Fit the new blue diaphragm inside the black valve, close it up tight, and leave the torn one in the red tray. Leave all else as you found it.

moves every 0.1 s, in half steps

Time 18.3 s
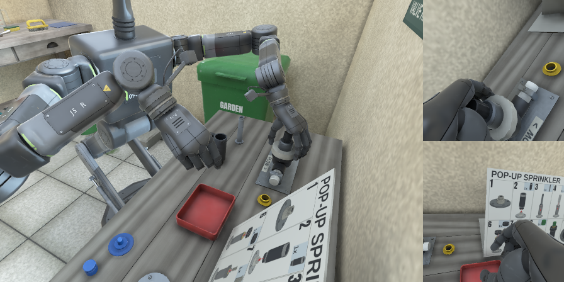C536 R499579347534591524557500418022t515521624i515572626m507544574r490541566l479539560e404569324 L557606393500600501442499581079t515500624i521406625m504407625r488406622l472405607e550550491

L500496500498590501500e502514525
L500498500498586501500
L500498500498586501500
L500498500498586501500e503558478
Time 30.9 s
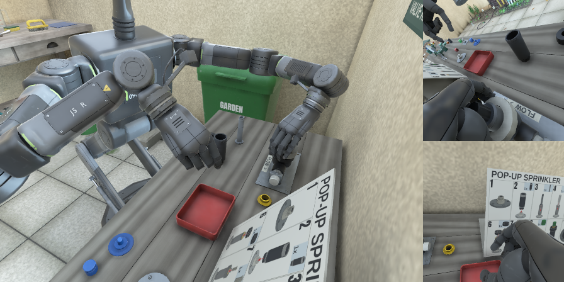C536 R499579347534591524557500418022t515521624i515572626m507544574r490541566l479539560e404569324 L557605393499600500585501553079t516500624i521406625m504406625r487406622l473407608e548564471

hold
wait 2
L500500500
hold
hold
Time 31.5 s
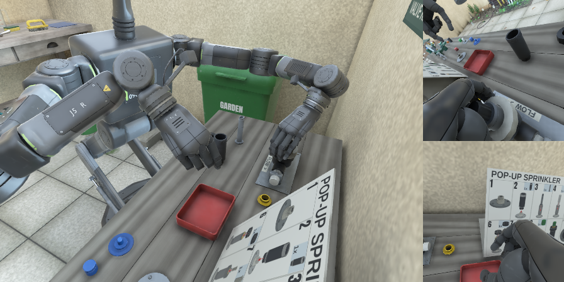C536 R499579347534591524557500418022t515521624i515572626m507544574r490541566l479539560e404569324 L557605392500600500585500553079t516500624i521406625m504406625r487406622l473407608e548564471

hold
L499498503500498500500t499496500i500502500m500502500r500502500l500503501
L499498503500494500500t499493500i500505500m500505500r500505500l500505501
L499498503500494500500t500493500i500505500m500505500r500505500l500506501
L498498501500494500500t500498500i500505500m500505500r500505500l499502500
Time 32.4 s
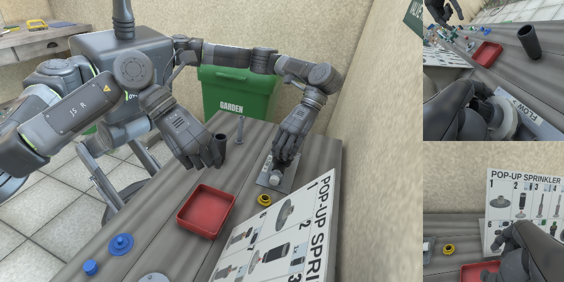C536 R499579347534591524557500418022t515521624i515572626m507544574r490541566l479539560e404569324 L557605393500600501569499573068t515493624i521410625m504410625r487414622l473417611e549565476

L498496501500394500500t503455490i499526498m500514499r500502500l499497498e511488593
L498496501498394501500m500515498l499498498
L497496499498400501500
L497496499498404501500
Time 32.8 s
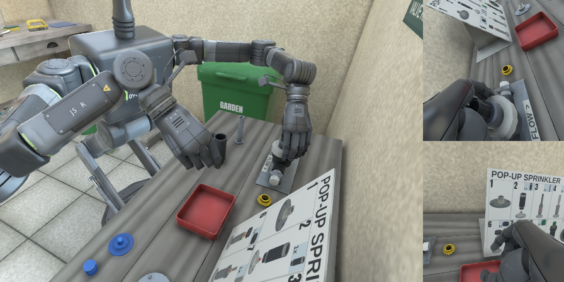C536 R499579347534591524557500418022t515521624i515572626m507544574r490541566l479539560e404569324 L557605393500600501505499600067t515492625i522410626m504410625r487416622l473416609e550562492

L497496499498408501500
L499496498500406500500
L499496498500402500500
L499496498500396500500
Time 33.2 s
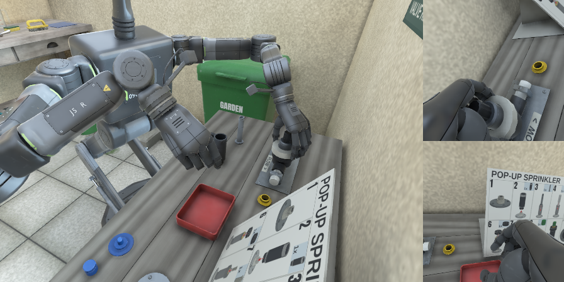C536 R499579347534591524557500418022t515521624i515572626m507544574r490541566l479539560e404569324 L556605393500600500444500583067t514492625i522410626m504410625r487416622l472415609e550558493

L501496497500388500500
L502494499500382500500
L502494499501380497500e486486397
L504494499502380499500
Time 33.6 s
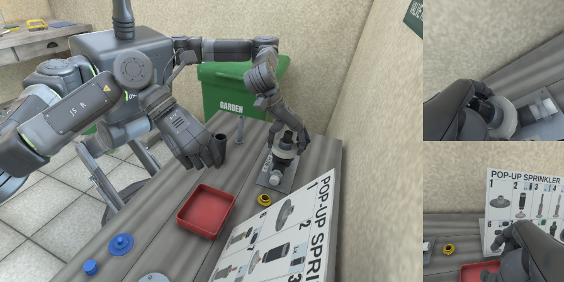C536 R499579347534591524557500418022t515521624i515572626m507544574r490541566l479539560e404569324 L556604392499600499402500519067t514492625i522410626m504410625r487416622l472415609e549556478

L503494501502380499500t505456489e470470392
L503494501502380499500e459444398
L503494503504382499500e449430399
L501494504502410499500e457448426
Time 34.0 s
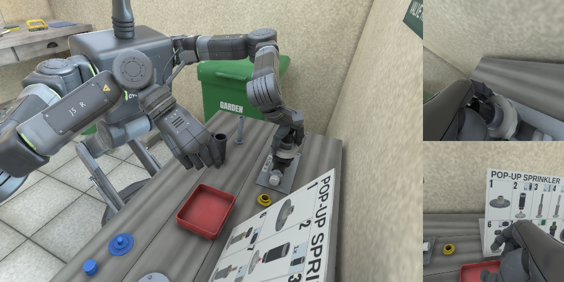C536 R499579347535591524557500418022t515521624i515572626m507544574r490541566l479539560e404568324 L556604392500600499417500444067t514492625i521410626m504410625r487416622l472415609e542547458

L501494504502454499500
hold
hold
hold
L501500504t503470495i499517499m500509499
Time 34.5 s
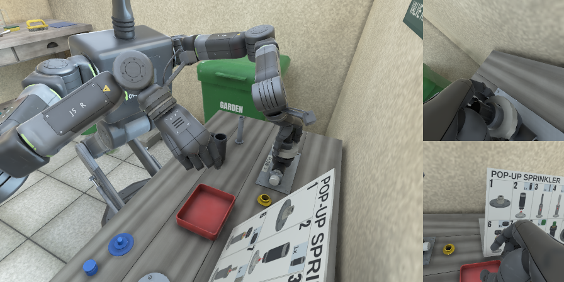C536 R499579347534591524557500418022t515521624i515572626m507544574r490541566l479539560e404569324 L557604392501600499424500435067t514492625i521410626m504410625r487416622l472415609e540544453

L501504504t501493500i500504500m500502500e497492497
Lt500501500i500499500m500499500r500499500l500499500e495486497
L501498504t500501500i500498500m500498500r500498500l500498500
L499494504501502502500i500498500m500497500r500497500l500497500e495482497
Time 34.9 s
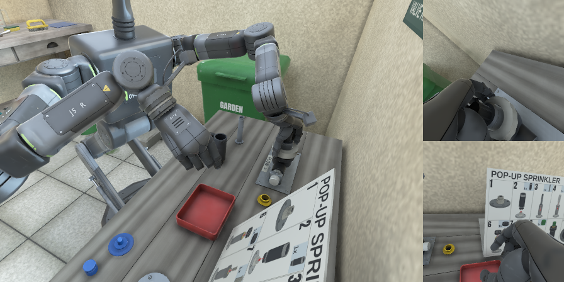C536 R499579347535591524557500418022t515521624i515572626m507544574r490541566l479539560e404569324 L557604392501600500424500435072t514496624i521409625m504409625r487415622l472414609e539543453

L499490503501504502500t501500500i500497500m500497500r500497500e494476500
L499482503500508500500t500505500i500493500m500494500r500492500l501495499e495474504
L499476503500514500500t501507500i500495500m500496500l501495499e496472506
L499474503500520500500t501504500i500499500m500499500e501478516
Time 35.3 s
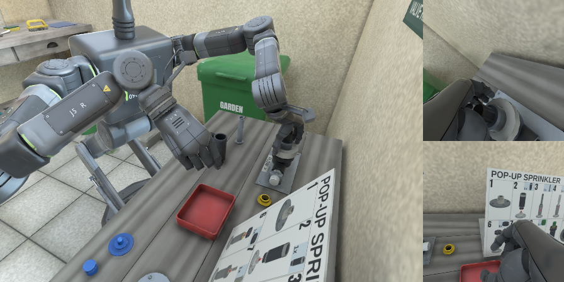C536 R499579347534591524557500418022t515521624i515572626m507544574r490541566l479539560e404569324 L557602392500600500420500440083t514501624i522402625m503404625r487408622l473407608e538538454

L499474503500522500500t501499500i500503500m501502500l500497499e503482516
L499484503500514500500i500504500m501503500e502488512
Lt500498500m500502500
hold
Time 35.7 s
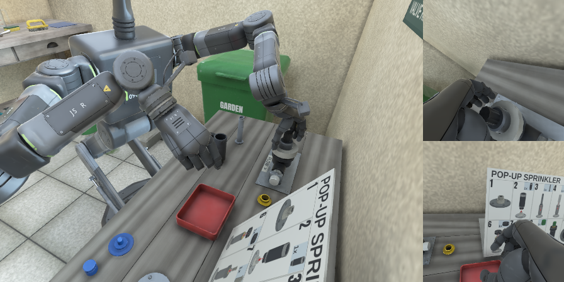C536 R499579347534591524557500418022t515521624i515572626m507544574r490541566l479539560e404569324 L557598392500600500415500448079t515500624i521406625m504406625r487407622l473405607e538535456

hold
hold
hold
L499494503493508498500t500494500i500505500m500505500r500505500l500504502
L497490503486516494500
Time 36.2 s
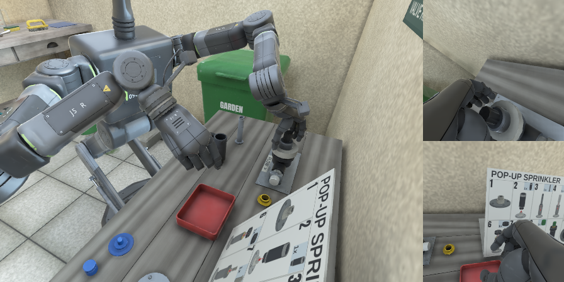C536 R499579347534591524557500418022t515521624i515572626m507544574r490541566l479539560e404569324 L557598392500600499414500449076t515499624i521408625m504408625r487408622l473406607e539535457

L498488507479520492500t500495500i500505500m500505500r500505500l500504501
L498488507476522491500t500495500i500505500m500505500r500505500l500505501
L499488504474524492500t500495500i500505500m500505500r500505500l500507501
L499488504476524491500t500495500i500505500m500505500r500505500l500507500
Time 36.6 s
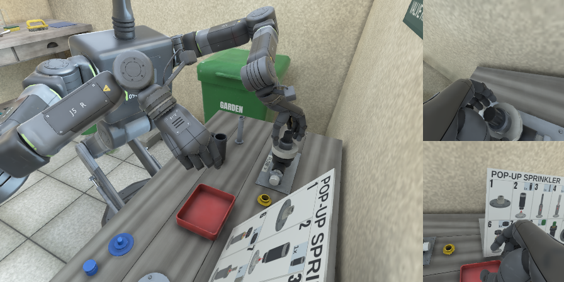C536 R499579347534591524557500418022t515521624i515572626m507544574r490541566l479539560e404569324 L557596392505598483407499463061t515492624i521415625m504415625r487415622l473413609e542533467

L498488507477522493500t500495500i500505500m500505500r500505500l500505500
L498488507477522493500t500496500i500505500m500505500r500505500l500504500
L497490505477522493500t500496500i500505500m500505500r500505500l500505500
L497490505481520493500t500496500i500505500m500505500r500505500l500505500
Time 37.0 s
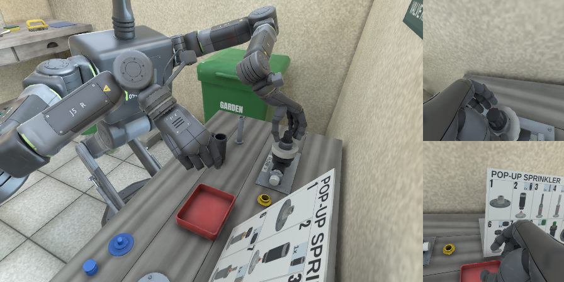C536 R499579347534591524557500418022t515521624i515572626m507544574r490541566l479539560e404569324 L557594392507594467402499478050t515486624i521421625m504421626r488421622l473421609e545534478

L497494503488512495500t500496500i500505500m500505500r500505500l500505500
Lt500496500i500505500m500505500r500505500l500505500
Lt500496500i500505500m500505500r500505500l500505500
Lt500496500i500505500m500505500r500505500l500505500
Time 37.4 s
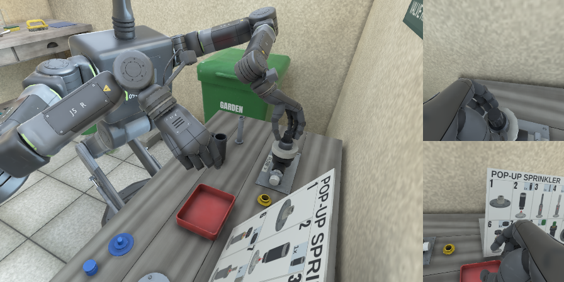C536 R499579347534591524557500418022t515521624i515572626m507544574r490541566l479539560e404569324 L557593392507592462401500483039t515481624i521428625m504427625r488428622l473427609e546535482

L501498502t500496500i500505500m500505500r500505500l500505500
Lt500496500i500505500m500505500r500505500l500505500
Lt499496500i500505500m500505500r500505500l500505500
Lt499496500i500505500m500505500r500505500l500505500
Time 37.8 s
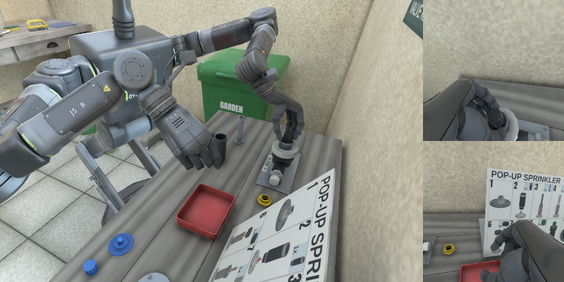C536 R499579347534591524557500418022t515521624i515572626m507544574r490541566l479539560e404569324 L557593392507592462401500483027t515477624i521434626m504434626r488434622l472434609e546535482

Lt500495500i500505500m500506500r500505500l500505500
Lt500495500i500506500m500501500r500505500l500505500
Lt500495500i500506500r500505500l500505500
Lt500495499i499503499m500503499r500505500
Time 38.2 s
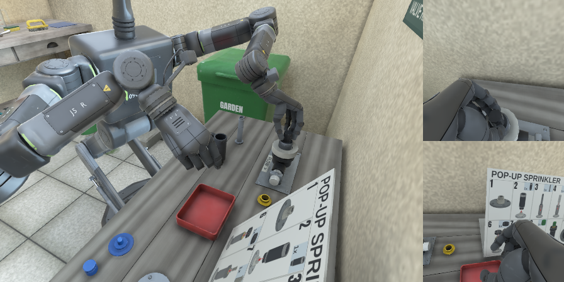C536 R499579347534591524557500418022t515521624i515572626m507544574r490541566l479539560e404569324 L557593393507592462401500483021t515473625i522438626m504436626r488441622l472440609e546535482

Lt501491498i499505498m500504499r500503500
Lt501490497i499506497
L498496501t501487497i500509497m500507498r500502500l500502500
L498490501
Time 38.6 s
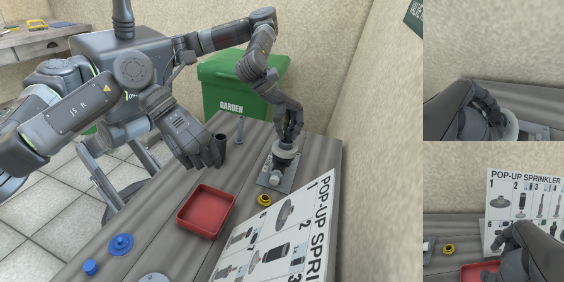C536 R499579347534591524557500418022t515521624i515572626m507544574r490541566l479539560e404569324 L557593393507592462401500483019t515472624i521438626m504436626r488444622l472442609e546535482

L498488501t501486496i500510497
R501498502 L498488501t502485496i499510497
R515498514500498500500 L499490503e497490503
R532500528500496500500 L499488503
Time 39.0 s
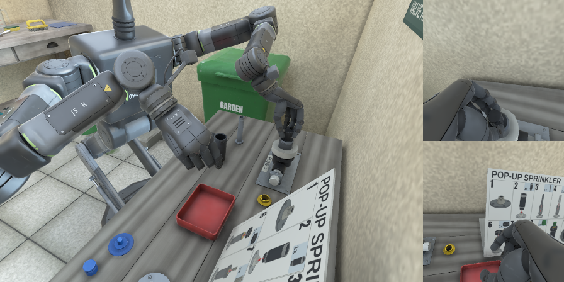C536 R500579348534591524558500418022t515521624i515572626m507544574r490541566l479539560e405569324 L557591393507592462401500483018t514471624i521438626m504439625r488445622l472444609e546534482

R557502547502494499500e568496510 L498474501
R576502560501494497500e585494517 L501456502
R588502570501494497500e598494525 L506434517500496500500
R593504573499492498500 L514422537500494500500
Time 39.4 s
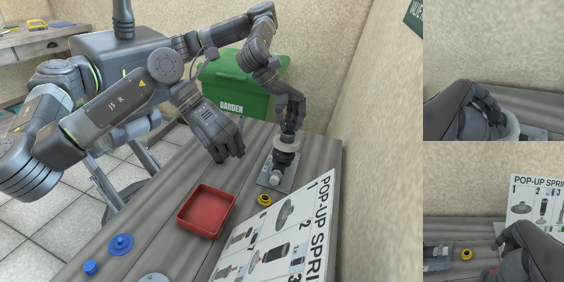C536 R514580359534590526561500421022t515521624i515572626m507544574r490541566l479539560e421568327 L557584393507592462402500482018t515471624i521439626m503439625r488445622l472444609e544530484

R593502573499492498500 L528440567498490501500
R591502574501492497500 L538474593500488500500
R592504571502492499500 L548494609500488500500e501518601
R592504571501492497500 L549498612500488500500e494520607
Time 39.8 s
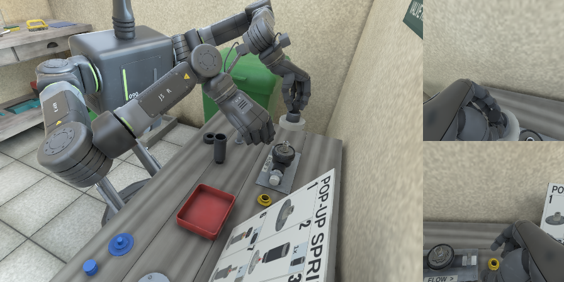C536 R533581373532590529565501424022t515521624i515572626m507544574r490541566l479539560e440568336 L564577410510592462403500475018t515471624i521439626m503439625r488445622l472444609e544530500

R590504572499494498500 L546498609500488500500
R588504570501494497500e577488562 L542500604500488500500
R582522564501492497500 L535498588502488499500
R570544553501492497500 L526498567
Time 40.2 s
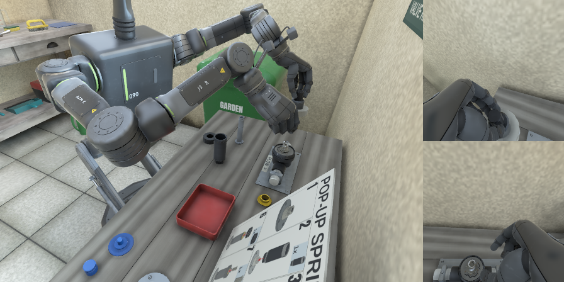C536 R551583387531590531569501428022t515521624i515572626m507544574r490541566l479539560e455566349 L573577430512592463405500467018t515471624i521439626m503439625r488445622l472444609e541536519

R542558533 L514498537500496500500
R517556513501498497500 L504498513500498500500
R503538503
R497516499
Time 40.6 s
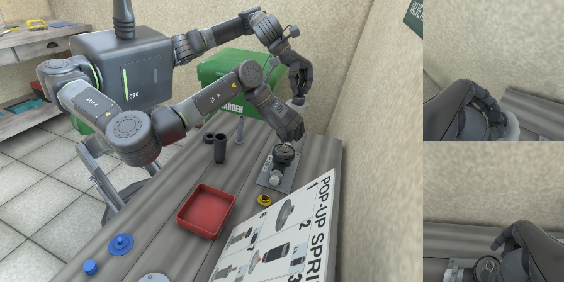C536 R557593392531589532571501430022t515521624i515572626m507544574r490541566l479539560e459572353 L575577435513592463406500465018t515471624i521439626m503439625r488445622l472444609e540538523

hold
hold
hold
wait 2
R497498497 L496496499
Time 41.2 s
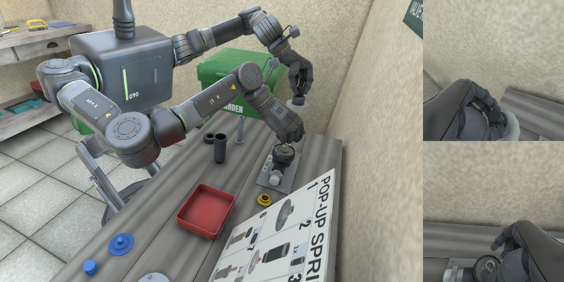C536 R557593392532589532571500430022t515521624i515572626m507544574r490541566l479539560e459572353 L575577435513592463406500465018t515471624i521439626m503439625r488445622l472444609e540538523

hold
hold
hold
R496512499t500502500i500497500
R494528500498498501500t500504499i500495499
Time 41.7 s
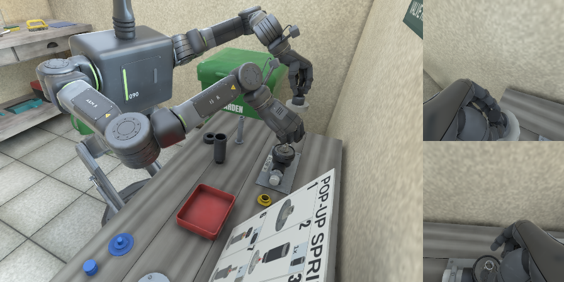C536 R557594392532589532571500430022t515521624i515571626m507544574r490541566l479539560e458573353 L575577435513592463406500465018t515471624i521439626m503439625r488445622l472444609e540538523

R494536500t501517497i502483496m500499498r500500498l500500498e492514496
R496530499t499500500i500499500m500499500r500499500l500499500
R496518499t500510498i501490498m500500499r500500499l500500499
R496508499t499494502i498508502m500500501r500500501l500500501
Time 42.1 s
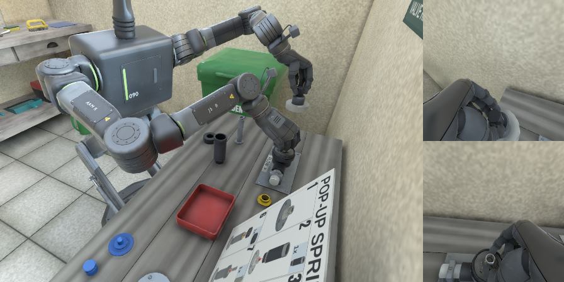C536 R556600392531590532572500430009t515529623i516562624m507543574r490540565l478539559e457575352 L575577435513592463406500465018t515471624i521439626m503439625r488445622l472444609e540538523

Ri499507501
Ri499508501
Rt500498500
Rt500508500i500496500
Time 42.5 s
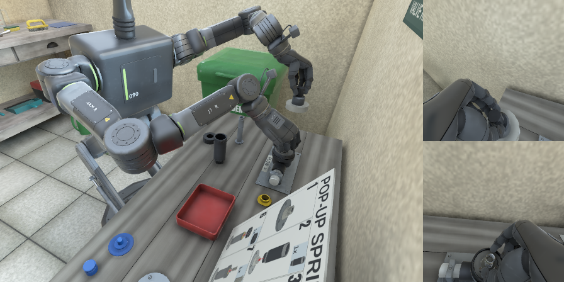C536 R556601392531590532572500430017t515525625i515569625m507543574r490540566l478539560e457575352 L575577435513592463406500465018t515471624i521439626m503439625r488445622l472444609e540538523

Rt500508500
Ri500495500
Rt500506499i500495500
Rt500505500i500495500
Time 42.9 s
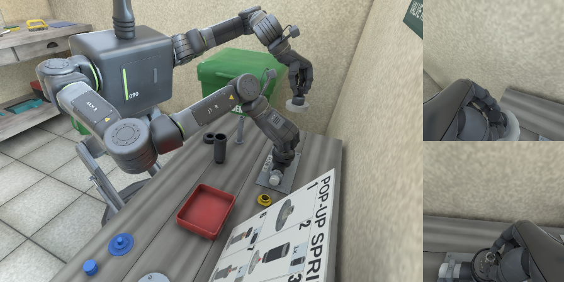C536 R556601392531590532572500430006t515533625i515564625m507543574r490540566l478539560e457575352 L575577435513592463406500465018t515471624i521439626m503439625r488445622l472444609e540538523

Rt500501500i500497500
Rt501503499i501496499m500500499l501500499
Rt501508497i501492497m500500497r500500497l501500498
Rt501512496i502489496l501500497
